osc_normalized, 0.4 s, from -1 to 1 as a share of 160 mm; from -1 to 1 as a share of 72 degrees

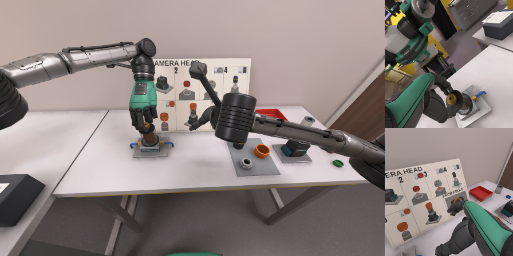R 483 -48 156, 44 46 -77, 71 -70 -1, 84, tips 15 -3 125, 24 96 125, 6 96 125, -10 40 66, -22 39 60. L 504 149 128, 0 0 -100, 100 -2 0, 31, tips 15 -24 124, 24 -69 125, 7 -70 125, -10 -40 66, -21 -39 59. Base. Head -2 34. Camera 153 -2 429, 73 -2 -68, -3 -100 0

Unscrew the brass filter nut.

[0.000, 0.000, 0.000, 0.000, 0.000, 0.000, -0.75, 0.000, 0.000, 0.000, 0.000, 0.000, 0.000, 0.000, 0.000, 0.000, 0.000, 0.000, 0.000, 0.000, 0.000, 0.000, 0.000, 0.000, 0.000, 0.000, 0.000, 0.000, 0.60, -0.001, -0.046, 0.003, 0.000, 0.039, 0.004, 0.000, 0.046, 0.000, 0.000, 0.000, 0.000, 0.000, 0.000, 0.000, 0.000, 0.000, 0.000, 0.000, 0.000]
